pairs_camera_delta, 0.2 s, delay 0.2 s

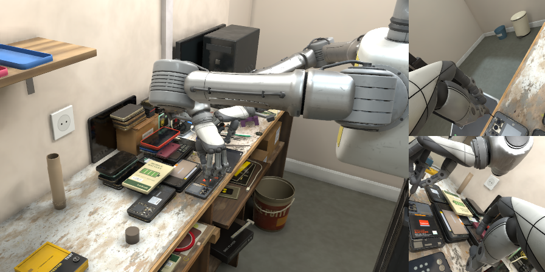R 39 18 1322, -45 85 28, -84 -28 -47, 12, tips 16 31 122, 18 71 124, 7 47 80, -11 44 71. L 9 110 1146, -3 94 35, -53 -31 79, 0, tips 17 -43 133, 26 -59 136, 6 -60 136, -11 -72 132. Camera 710, 5 -89 -46

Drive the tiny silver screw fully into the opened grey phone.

R: position x=+0 y=+0 z=+0 grip=-1 thumb thumb_x=+0 thumb_y=+0 thumb_z=+0 index index_x=+0 index_y=-1 index_z=+0 middle middle_x=+0 middle_y=+0 middle_z=+0 ring ring_x=+1 ring_y=+0 ring_z=+0 | L: position x=-2 y=+1 z=-1 rotation rx=+2.1 ry=-28.9 rz=-14.9 grip=-1 thumb thumb_x=+3 thumb_y=-13 thumb_z=-4 index index_x=-3 index_y=+11 index_z=-4 middle middle_x=+0 middle_y=+3 middle_z=-2 ring ring_x=+0 ring_y=+0 ring_z=+0
